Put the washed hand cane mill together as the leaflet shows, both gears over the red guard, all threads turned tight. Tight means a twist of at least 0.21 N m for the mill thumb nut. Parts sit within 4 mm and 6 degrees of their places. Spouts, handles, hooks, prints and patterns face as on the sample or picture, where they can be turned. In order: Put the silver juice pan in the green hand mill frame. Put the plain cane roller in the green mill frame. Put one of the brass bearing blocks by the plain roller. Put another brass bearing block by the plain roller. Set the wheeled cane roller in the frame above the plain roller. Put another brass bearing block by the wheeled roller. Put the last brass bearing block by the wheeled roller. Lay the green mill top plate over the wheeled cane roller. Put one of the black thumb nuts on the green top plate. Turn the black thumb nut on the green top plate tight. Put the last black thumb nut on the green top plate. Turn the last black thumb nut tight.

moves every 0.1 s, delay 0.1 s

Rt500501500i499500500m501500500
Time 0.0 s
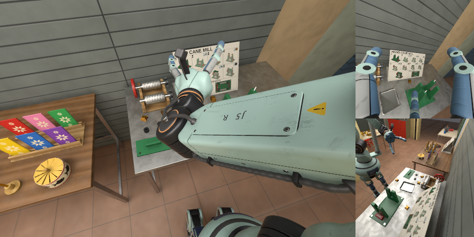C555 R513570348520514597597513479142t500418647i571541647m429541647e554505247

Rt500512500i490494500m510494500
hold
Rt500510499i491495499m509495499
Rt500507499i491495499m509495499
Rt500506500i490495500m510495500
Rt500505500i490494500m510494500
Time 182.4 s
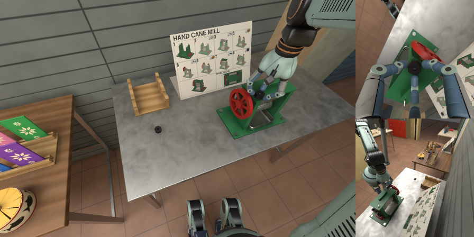C555 R570595346501600499441501581036t500474647i523513647m477513647e553510264

R500500500500447501500
R500500500500446500500
R500500500500446500500
R500500500500447500500
R500501500500446500500
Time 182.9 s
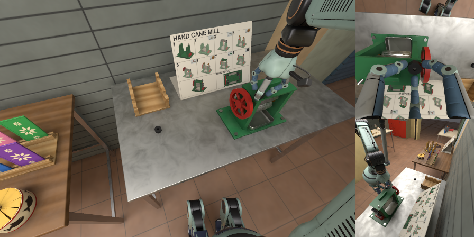C555 R570595346500600499400500503036t500474647i523513647m477513647e553510264

R500502500500447500500t500505500i496498500m505498500
R500502500500447500500
R500501500500451500500t500505500i495498500m505497500
R500501500500469500500t500505500i495497500m504497500
R500501500500492500500t500505498i494496497m506497497
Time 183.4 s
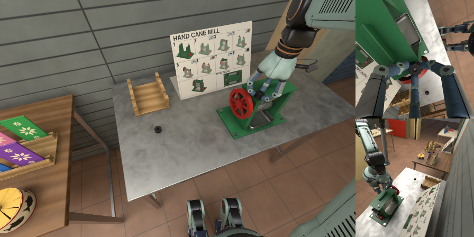C555 R570595346500600499447499415028t500479647i519512647m481511647e553510264

R500501500500519500500t500514493i483488490m518490490
R500502500500540500500t500523487i472482480m529484481
R500501500500549500500t500523487i472482480m528484481
R500500500500551500500t500519490i477485485m522486486
R500500500500551500500t500521488i474483482m524484483
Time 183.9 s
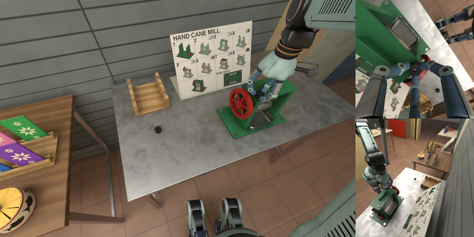C555 R570596346500600499411500455024t500480646i517511646m484511646e553510264

R500500500500551500500t500524487i472482480m527482481
R500500500500551500500t500525486i470481478m528482479
R500500500500551500500
R500500500500551500500i471481478
R499500500500550500500
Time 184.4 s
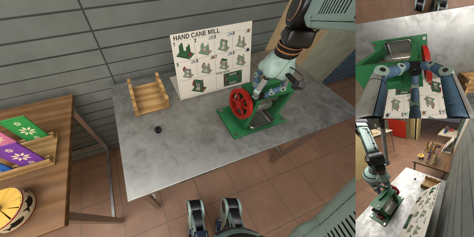C555 R570596347500600499412500548023t500480646i517511646m484510646e553510264

R499500500500550500500
R499500500500551500500
R499500500500551500500
R499500500500551500500
R499500500500550500500
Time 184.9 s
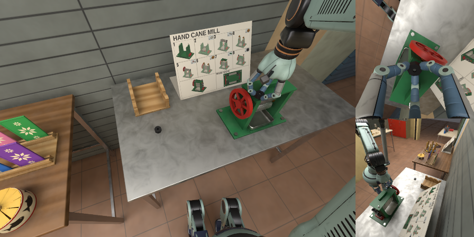C555 R570596346500600499489501599023t500480646i517511646m484510646e553510264

R499500500500550500500
R499500500501550500500
R499500500501551500500i472480479m528482479
R499500500500552500500
R499500501500548500500
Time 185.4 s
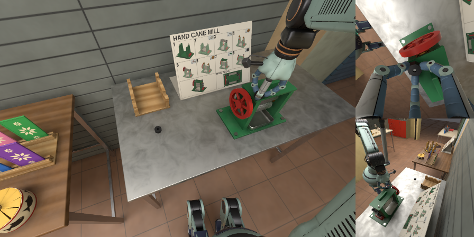C555 R570596346500600499574500567023t500480646i517510646m484511646e553510264

R499500501500529500500
hold
hold
hold
R499500501501513500500
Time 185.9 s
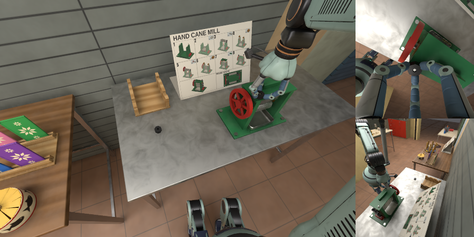C555 R570596346500600499593501537023t500480646i517510646m484510646e553510265

R499500501501526500500
R499500501500529500500i472480479m527481480
R499500501500530499500
R499500501500531499500
R499500501500530500500
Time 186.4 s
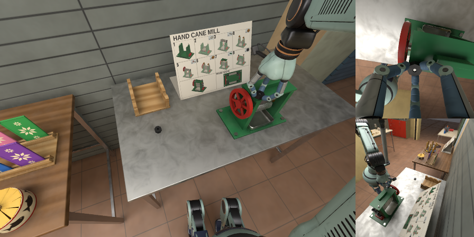C555 R570596346500600499600499490023t500480646i518509646m485512646e553510264

R499500502500531500500m525478480
R499500502501529500500i469484478m523477480
R500500503501522500500
R500500503500515500500i466486478m521476481
R500500501500496500500i465488478m520475481
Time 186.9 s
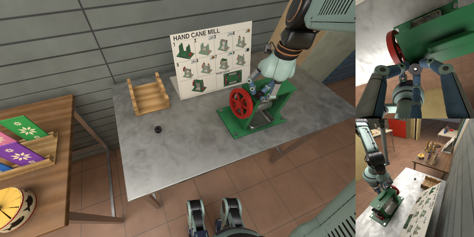C555 R570596346500600499584500445024t500480646i522506646m487512645e553510264

hold
hold
hold
Rt501525486i464488478m521478482
R500500501500506500500
R500500501500525500500
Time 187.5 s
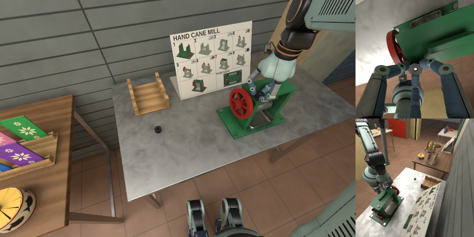C555 R570596346500600499586500450023t500481646i521507646m486510645e553510264

R501500501500536500500
R501500501500525500500t501525486i463490477m520478482
hold
Rt501525486i460493477m518477483
Rt501525486m517477483
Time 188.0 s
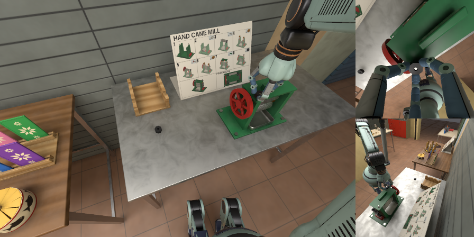C555 R569596346500600499564499423023t500481646i523505646m488510645e553510264

R501500500500500500500t502525486i459494477
Rt502525486
Rt502524486i459495476
Rt502524486
R500500500500500500500t502524486i458495476
Rt502524486m517477484
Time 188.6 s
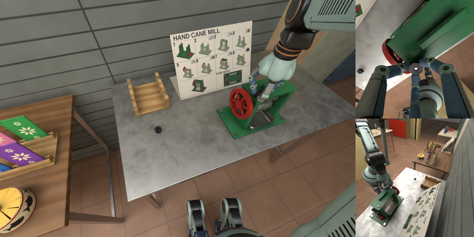C555 R569596346500600499565499424023t500481645i523506646m487509645e553510263

Rt502524486i458495475
Rt502524486m517476483
Rt502521489i462491478m515479487
R501500500500503500500t501509496i485495494m507492495
R502500500500504500500t500499500i500501500m500501500
R503500501t500497500i502502500m498502500
Rt500496500i502504500m496502500
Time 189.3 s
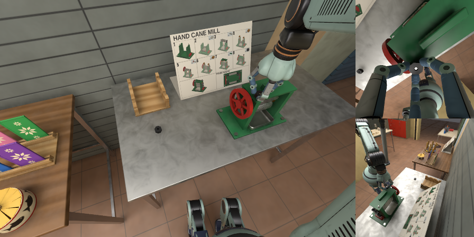C555 R569596346500600499564499423027t500479646i525506647m486510645e553510263

Rt500495500i502506500m492504501
Rt500494500i500505500m490504501
Ri498504500m493502501
Rt500499500
hold
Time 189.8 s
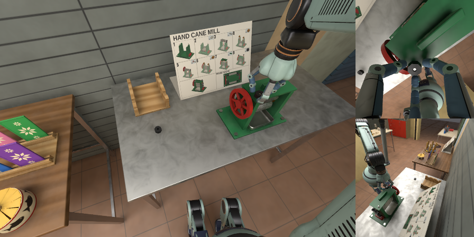C555 R570596346500600499563499423040t500471646i525513646m476514646e553510264

hold
R498487500t500496500i503503500m496502500
R494475499
R479475498500496500500
R463484497500490500500
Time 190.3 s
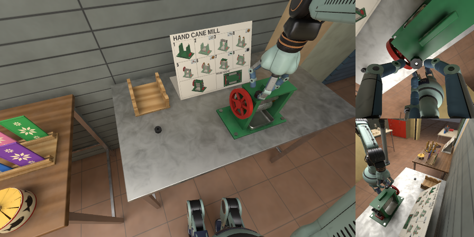C555 R566588345500600500565499424047t500468646i527516647m473516646e552509261

R454498497499485501500
R454510496499482501500
R454517497500481501500
R455520497501481501500
R457521497500481501500
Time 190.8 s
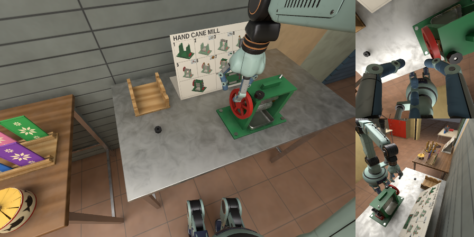C555 R541593344500600499586499449048t500468646i528516647m472516646e549509260

R458521497500481500500
R457521497500480501500
R457521497500481501500
R458521497500481501500
R458521497500481501500
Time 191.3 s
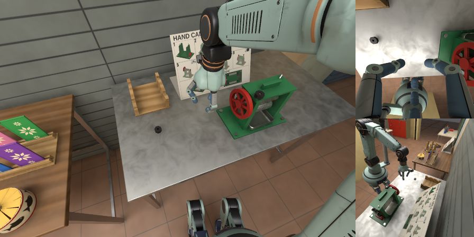C555 R517605342501600499599499484048t500468646i528516647m472516646e545511265

R458521497501481501500
R457521497500481501500
R457521497500481501500
R457522497500481501500
R457524497500481500500
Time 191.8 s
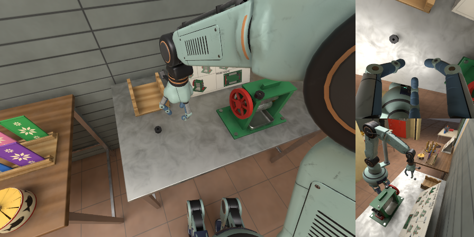C555 R494617340500600499598500520048t500468646i528516647m472516646e536516274

R458526497501483500500
R462527498501487501500
R472526498500493501500
R484522499500497501500
R493518500
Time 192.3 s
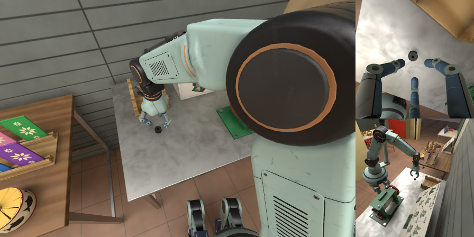C555 R476630338501600500592499540048t500468646i528516647m472516646e525523281

R498510500
hold
R500500500
hold
hold
R501508499
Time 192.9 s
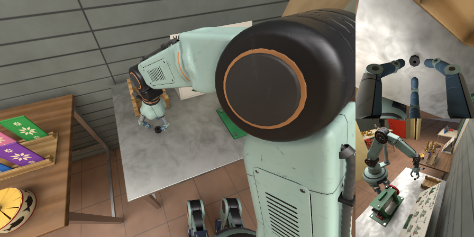C555 R476633338500600500592500539048t500468646i528516647m472516646e524524282

R501516499
R500520500
R500519500
R500516500
R501512500
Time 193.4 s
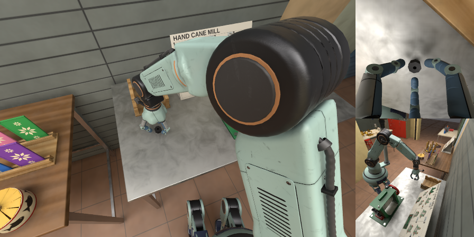C555 R476642338500600500592500539048t500468646i528516647m472516646e522527285

R500507500
hold
hold
Rt500504500i496497500m504498500
hold
Rt500504500i496497500
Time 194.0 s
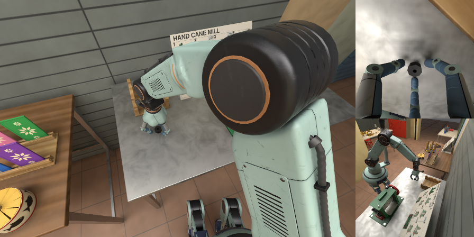C555 R476644338500600500592500539044t500470646i526515647m474515646e522528286

Rt500504500i496498500m504498500
Ri496498500
Rt500504500i496498500m504498500
Rt500504500i496498500m504498500
Ri496498500m504498500
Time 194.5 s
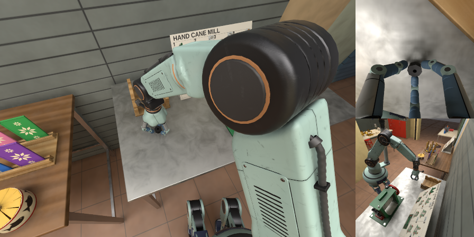C555 R476644338500600500592500539032t500476646i520512647m479512646e522528286

Rt500504500i496497500m504498500
Rt500499501i499499500m500499500
Rt500502499i495497498m504497498
Rt500506497i491495495m508495496
Rt500509496i489494494m511494495
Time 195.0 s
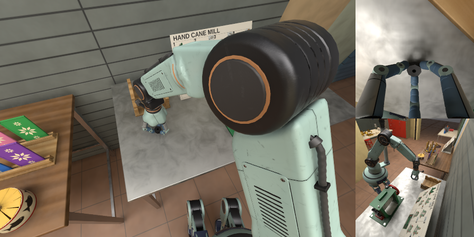C555 R476644338500600500592500539026t500478646i518510647m481510646e522528286

hold
hold
R501487500i491494496
R504474502500499500500
R516468509500494500500
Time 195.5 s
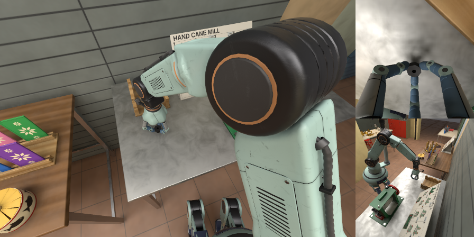C555 R477639338500600500592500540025t500478646i517510646m482510646e524526284

R529468516500488500500
R537471520500480500500
R538476521500472499500
R536481521500468499500
R533484519500467499500
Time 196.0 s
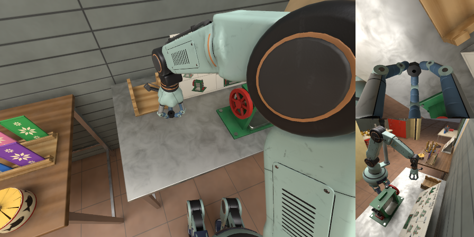C555 R495624349500600500568500573025t500478646i517510646m482510646e533521281

R534484519500465499500
R534484519500465500500
R533484519500466500500
R533485518500467499500
R534485516500467499500
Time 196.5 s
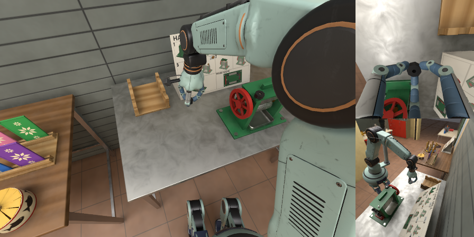C555 R513615359499600500510500599025t500478646i517510646m482510646e540521282

R535484515500466499500
R535484515501466499500
R535484514501466500500
R536484512500466500500
R536483511500466499500
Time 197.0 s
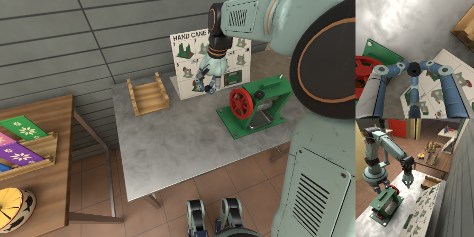C555 R533607367499600500449499586025t500478646i517510646m482510646e545521284

R537483510500466499500
R536484508500466499500
R536484507500466499500
R537484506500466499500
R537484504500466499500
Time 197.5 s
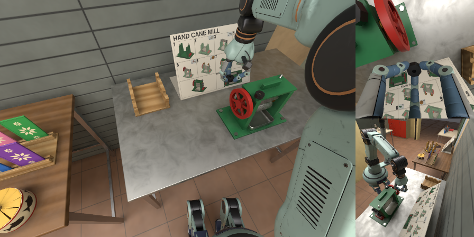C555 R553597372500600500407500538025t500478646i517510646m482510646e551522286

R538483503500466499500
R538483502500466500500
R537484501500466500500
R539483500501465499500
R540483499501466499500
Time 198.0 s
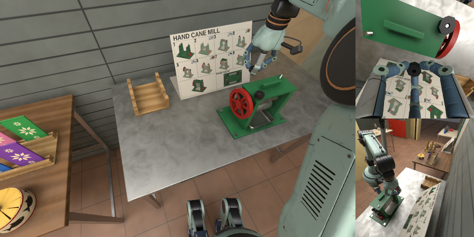C555 R574588373500600500403500475025t500478646i517510646m482510646e558523287

R542484499500468499500
R544485500500470499500
R543490500500478500500
R538496500500487500500
R525505500500493499500
